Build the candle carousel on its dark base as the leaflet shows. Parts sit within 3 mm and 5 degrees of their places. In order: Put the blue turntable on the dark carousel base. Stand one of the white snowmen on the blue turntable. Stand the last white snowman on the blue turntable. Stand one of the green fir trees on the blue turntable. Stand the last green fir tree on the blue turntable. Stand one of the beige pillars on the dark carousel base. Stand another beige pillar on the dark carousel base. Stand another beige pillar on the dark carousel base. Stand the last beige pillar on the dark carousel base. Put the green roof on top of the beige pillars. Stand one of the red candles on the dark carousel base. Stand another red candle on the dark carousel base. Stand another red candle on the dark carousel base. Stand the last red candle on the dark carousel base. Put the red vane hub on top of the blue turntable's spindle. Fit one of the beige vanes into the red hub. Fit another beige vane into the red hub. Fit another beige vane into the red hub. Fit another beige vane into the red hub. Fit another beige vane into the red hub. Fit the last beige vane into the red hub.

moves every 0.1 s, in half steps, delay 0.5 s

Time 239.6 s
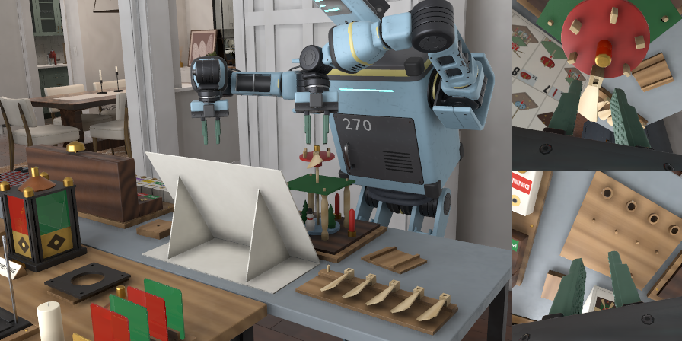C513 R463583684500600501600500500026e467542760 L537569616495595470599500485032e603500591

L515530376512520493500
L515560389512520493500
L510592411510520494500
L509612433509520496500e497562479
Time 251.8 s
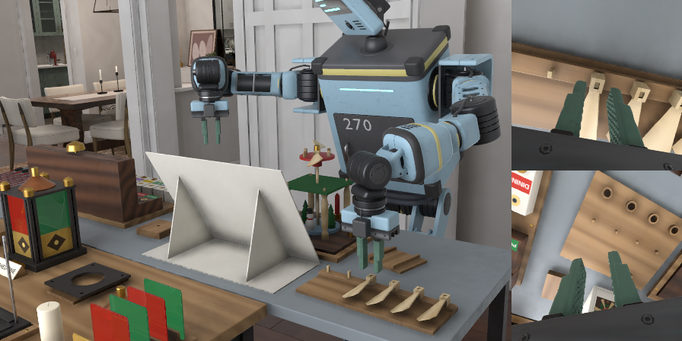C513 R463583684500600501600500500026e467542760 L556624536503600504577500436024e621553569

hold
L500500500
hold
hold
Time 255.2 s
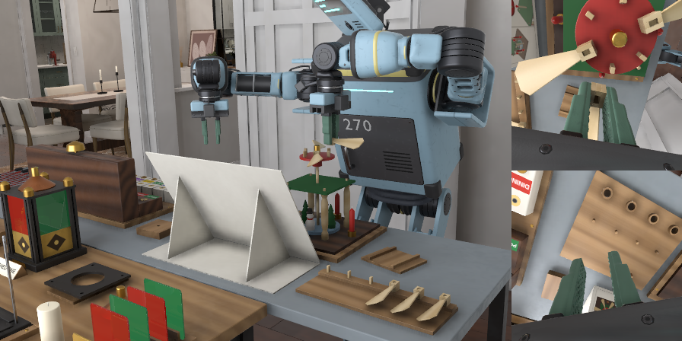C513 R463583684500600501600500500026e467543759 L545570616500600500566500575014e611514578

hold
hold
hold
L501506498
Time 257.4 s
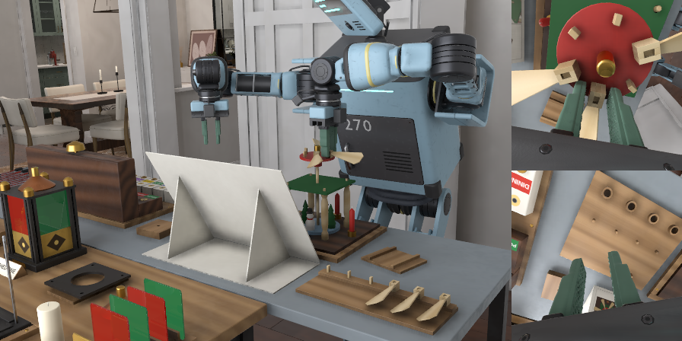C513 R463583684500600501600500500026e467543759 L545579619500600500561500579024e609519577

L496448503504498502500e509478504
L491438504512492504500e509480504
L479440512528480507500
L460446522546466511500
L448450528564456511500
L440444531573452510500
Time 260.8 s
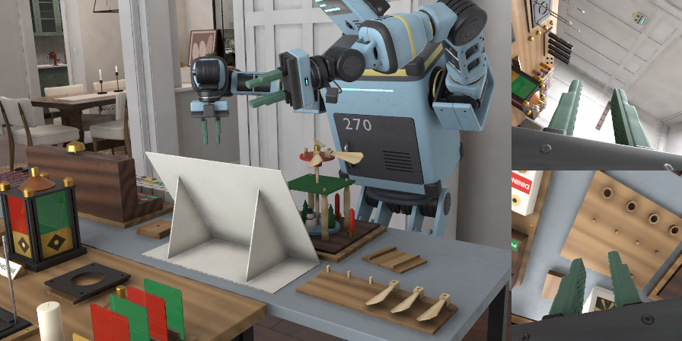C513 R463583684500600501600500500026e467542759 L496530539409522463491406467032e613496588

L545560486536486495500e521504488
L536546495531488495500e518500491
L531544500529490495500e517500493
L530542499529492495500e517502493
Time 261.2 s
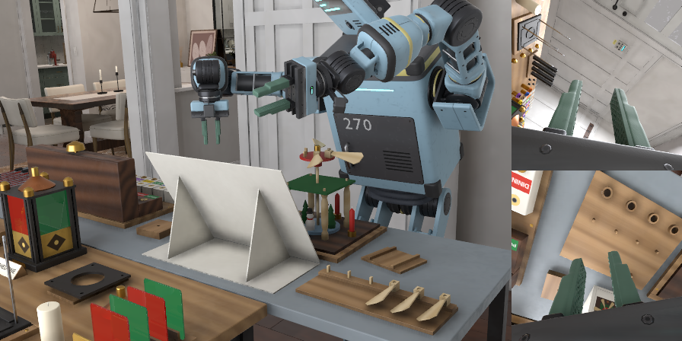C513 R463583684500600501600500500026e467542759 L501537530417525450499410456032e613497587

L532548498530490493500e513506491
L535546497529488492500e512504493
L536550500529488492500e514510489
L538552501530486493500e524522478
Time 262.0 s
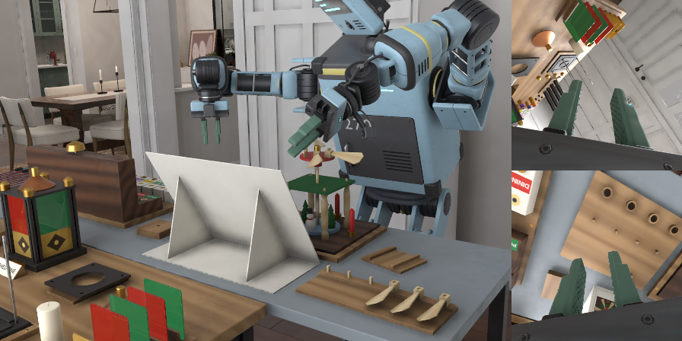C513 R463583684500600501600500500026e467542759 L516557528428553454503437423032e620499583

L589610495558454473500e523582467
L590610498554450471500
L589604500549446469500
L591608501545444464500e480558490
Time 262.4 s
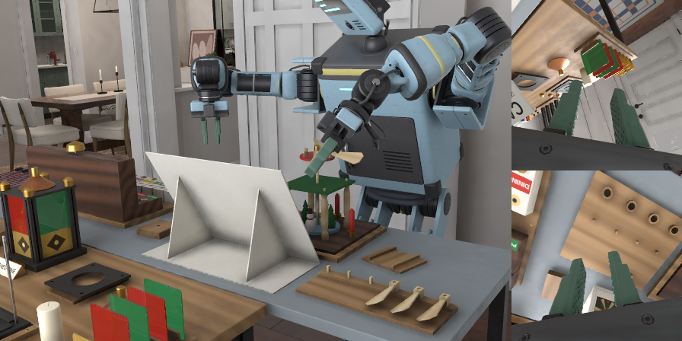C513 R463583684500600501600500500026e467542760 L528573528442573464514465407032e629511574

L588602499539444461500e471560495
L576594500530452466500e468556497
L557582502520464472500
L537564503513476482500
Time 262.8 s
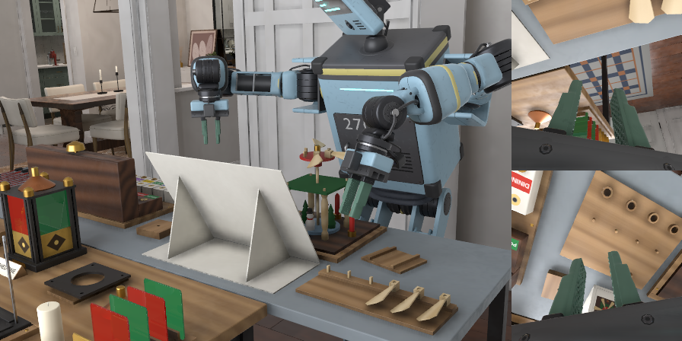C513 R463582684500600501600500500026e467542760 L545593527466592480540495409032e632523569

L517546502504490491500e491538500
L506528501
L503512499500500500500
hold
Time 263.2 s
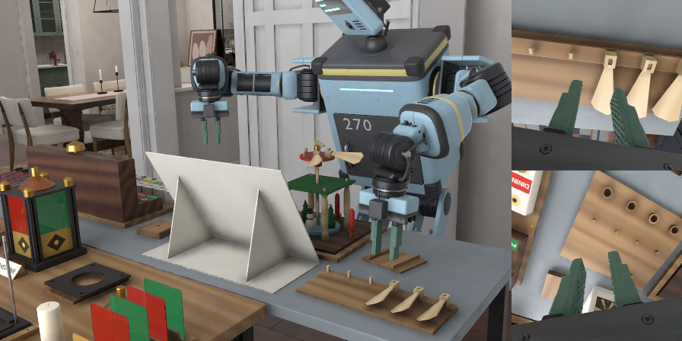C513 R463583684500600501600500500026e467542759 L563615527496600499572503430032e626535568

hold
hold
L498514499
L498528499
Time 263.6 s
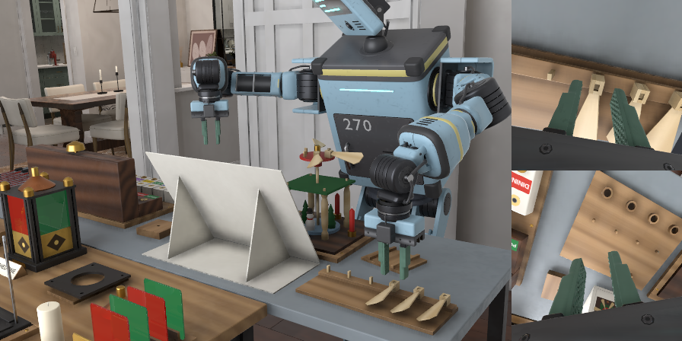C513 R463583684500600501600500500026e467542759 L566624527502600504577501436032e624544568

L500536500
L502532501
L502518501
hold
hold
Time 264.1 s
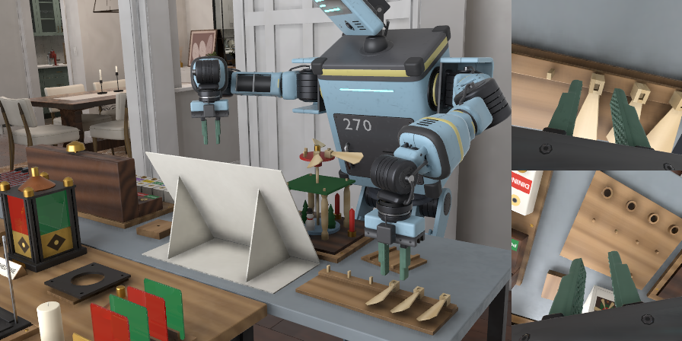C513 R463583684500600501600500500026e467542759 L566626527502600504577501436032e623546568

hold
L500500500500500500468
hold
hold
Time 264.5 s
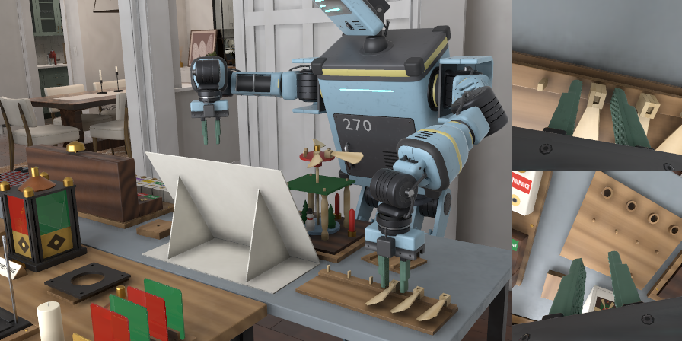C513 R463583684500600501600500500026e467542759 L566631527502600504577501436032e622549569

hold
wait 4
L500498500
L498486499
L498468499
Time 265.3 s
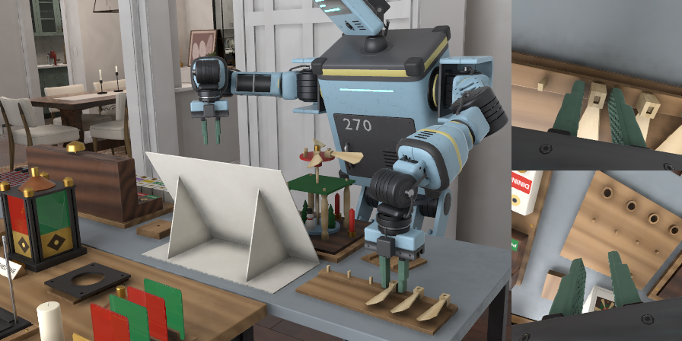C513 R463583684500600501600500500026e467542759 L566631527502600504577501436019e622548569

L498446499
L497428501e510454498
L494412508500506500500e512444499
L489406521500514500500e517440502
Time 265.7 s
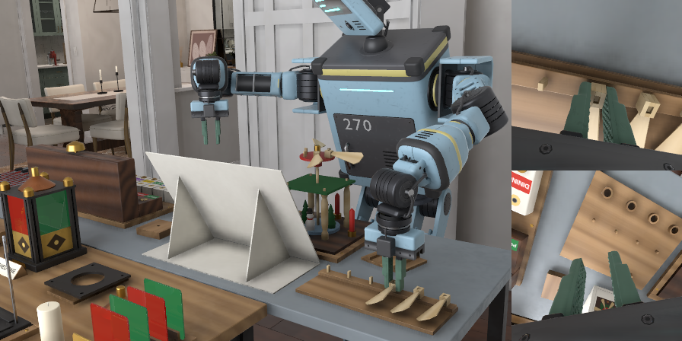C513 R463583684500600501600500500026e467542759 L566630527502600504577501436014e623548568

L484400546500528500500e519436503
L477394564500540500500
L475390573500544500500
L473392576500544500500
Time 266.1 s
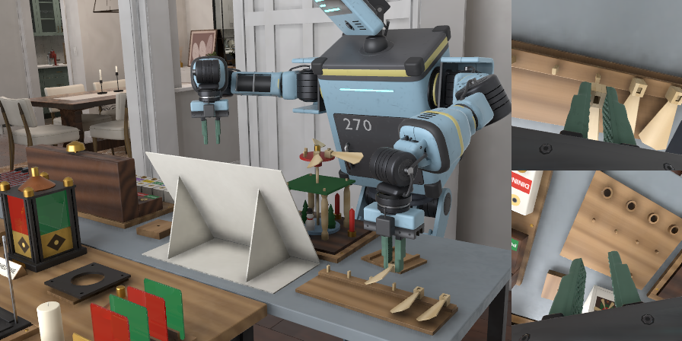C513 R463583684500600501600500500026e467542759 L566618527501600503576501435014e624542568

L473394578500546500500e505440518
L470400583502548501500e498440521
L465418597502548501500
L461440610499548502500
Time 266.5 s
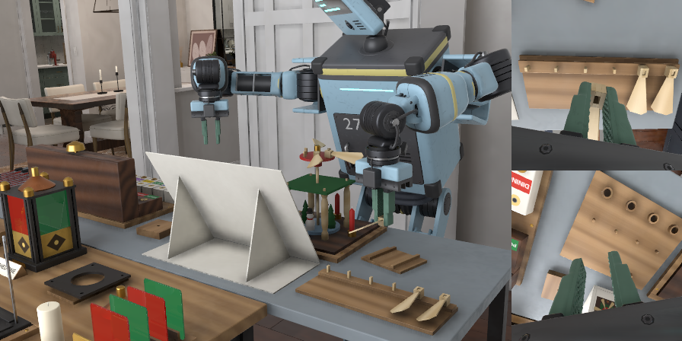C513 R463583684500600501600500500026e467542759 L562596538502600502559501419014e629528569

L457470622500548500500
L454486624502546501500e460480518
L453496626502544501500e451480523
L454498629501544503500e445482526
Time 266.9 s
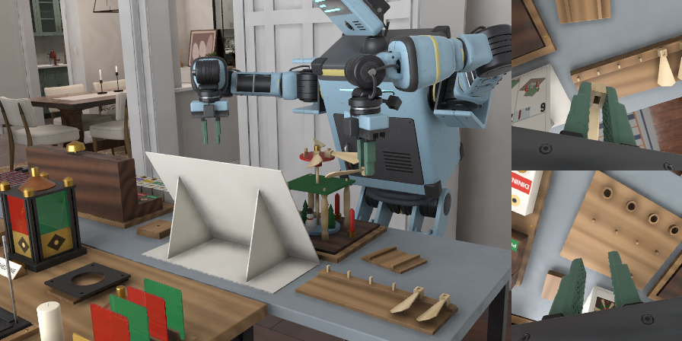C513 R463582684500600501600500500026e467542759 L555571559501600500523500403014e629513573

L457502628502546501500e440492526
L455500627502546501500e433494532
L456502625502544501500e430496537
L458502620501540503500e432494542
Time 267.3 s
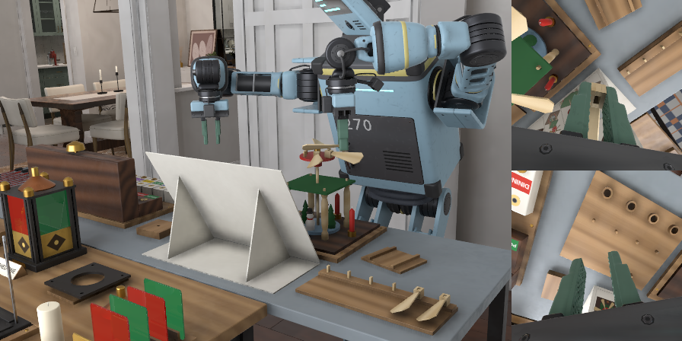C513 R463583684500600501600500500026e467542759 L545567586501600499488499401014e621508577

L465510597502532501500e442502536
L475516573502524501500e455508527
L485528539502514501500e471514513
L496532513502506501500e487512503
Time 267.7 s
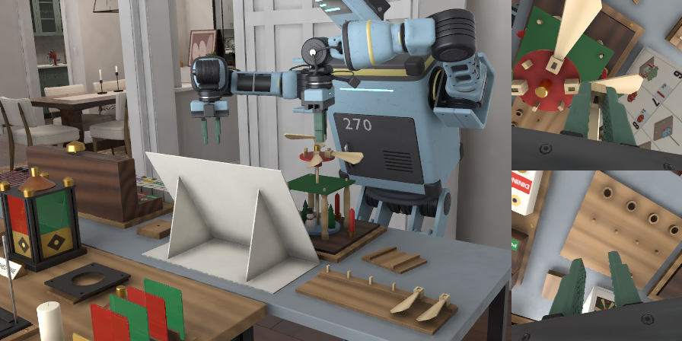C513 R463583684500600501600500500026e467542759 L537567611501600499459500409014e611506582

L499520502e496508498
L501506498500500500500
hold
L500500500
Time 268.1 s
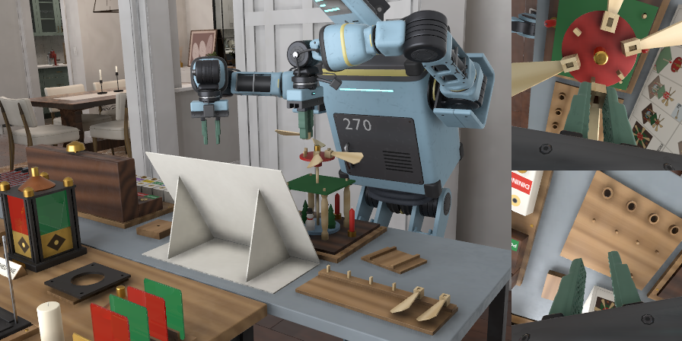C513 R463583684500600501600500500026e467542759 L531571631500600500439500421014e596507591

hold
hold
hold
L501502498
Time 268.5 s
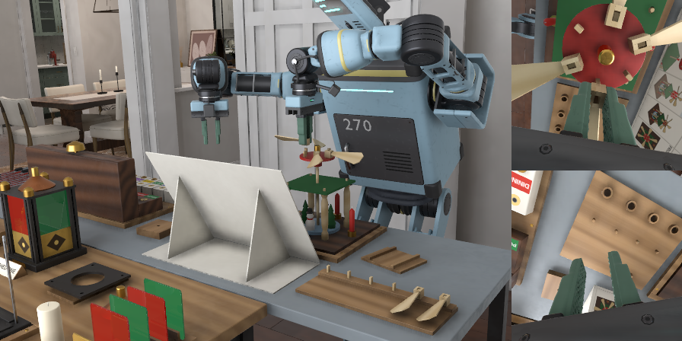C513 R463583684500600501600500500026e467542759 L530573631500600500438500421014e596508591

L501502498500502500500
L501504498
L501508498
L500510500
L500512500
L500516500
L500518500
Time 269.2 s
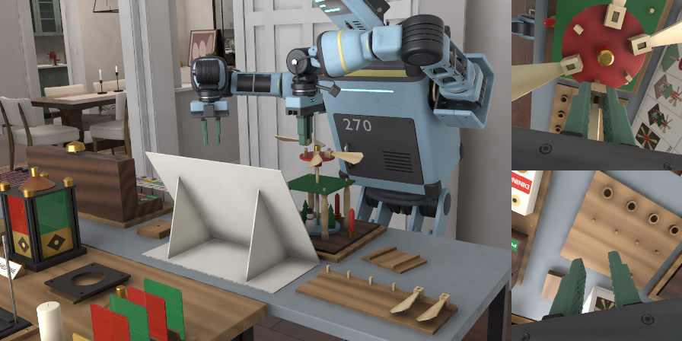C513 R463583684500600501600500500026e467542759 L531574630500600500438500422014e596509590

L499518502500498500500
L499514502
L499508502
hold
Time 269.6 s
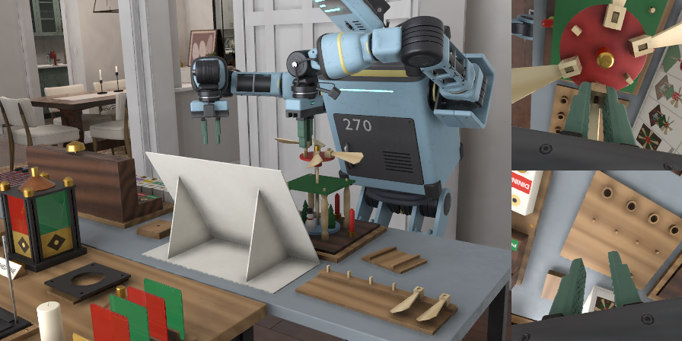C513 R463583684500600501600500500026e467542759 L531576630500600500438500422014e595510590

hold
hold
L500500500500500500510
hold
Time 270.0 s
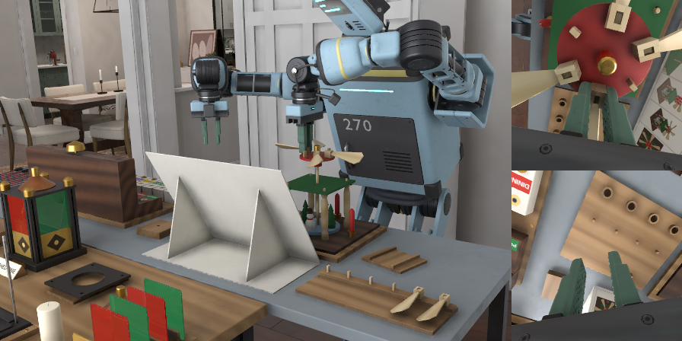C513 R463583684500600501600500500026e467543759 L530579631500600500439500421014e595511590

hold
hold
hold
hold
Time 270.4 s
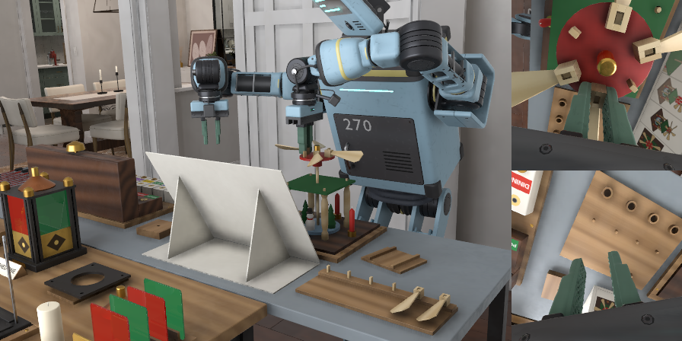C513 R463583684500600501600500500026e467542759 L530580631500600500439500421019e595512590

L500484500
L501468498
L504452488500496500500e517474502
L511448474500492500500
L522464446500482500500
L535486417500472500500
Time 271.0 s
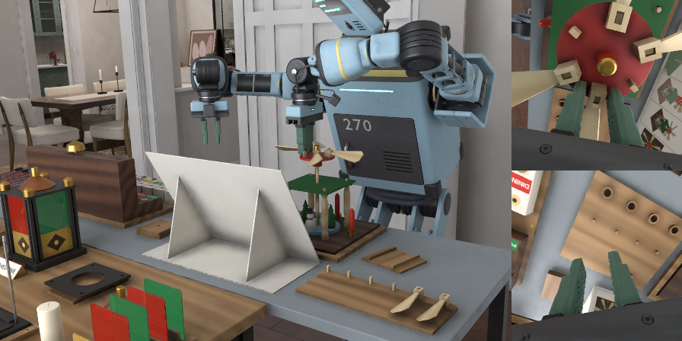C513 R463583684500600501600500500026e467543759 L530578631500600500439500421024e595511590

L545498391501464498500e573502456
L552500378501460498500e581502458
L552500376500460500500e579508461
L552500376500460500500e573508469
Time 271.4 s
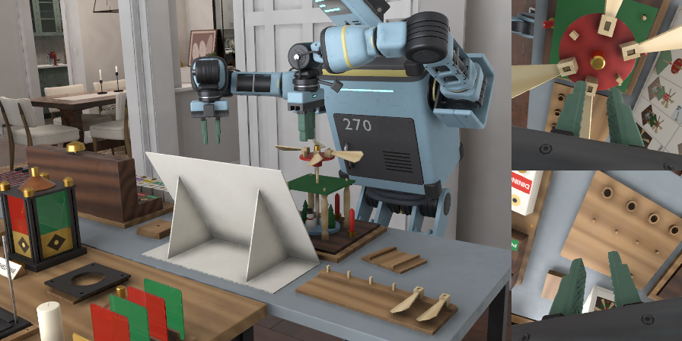C513 R463583684500600501600500500026e467542759 L533569625499600500444500417024e601507588

L552500376501458498500
L552500376501458498500
L553506375499458497500
L551516376499456497500e543518486
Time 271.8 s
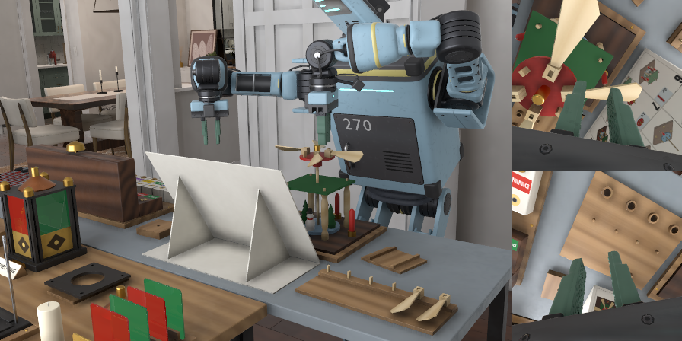C513 R463583684500600501600500500026e467542759 L542568603500600501467501406024e613507581

L549536384499456497500e533522487
L544558393498456499500e521534484
L541582404499456497500e515546483
L536592410498458499500e504546484
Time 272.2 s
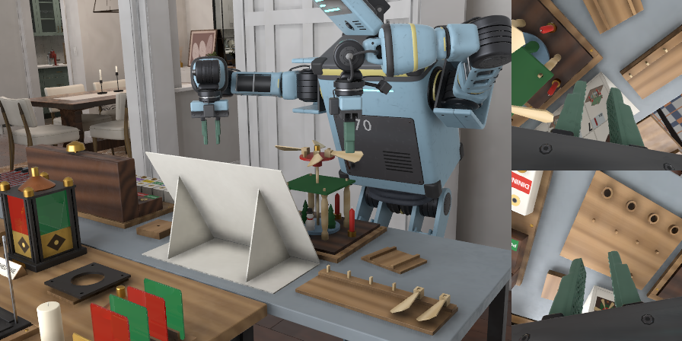C513 R463583684500600501600500500026e467542759 L554569572500600502502502400024e631512573

L535604417499458497500e497550487
L534602419498458499500e493554488
L533602420498460499500e486562488
L532602422498460499500e477562493
